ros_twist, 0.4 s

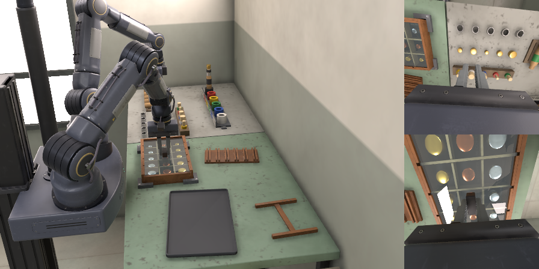R 327 208 56, 0 1 -100, -100 0 0, 18. L 324 518 185, 0 0 -100, 0 100 0, 14. Base. Camera 290 -1314 840, 11 90 -43, 99 -13 -3

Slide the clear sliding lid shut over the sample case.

right_twist: {linear: {x: 0.002, y: -0.001, z: -0.001}, angular: {x: -0.02, y: 0.01, z: 0.00}}
right_gripper: {position: 0.058}
left_twist: {linear: {x: 0.000, y: 0.000, z: 0.000}, angular: {x: 0.00, y: 0.00, z: 0.00}}
left_gripper: {position: 0.014}
cmd_vel: {linear: {x: 0.000, y: 0.000}, angular: {z: 0.000}}
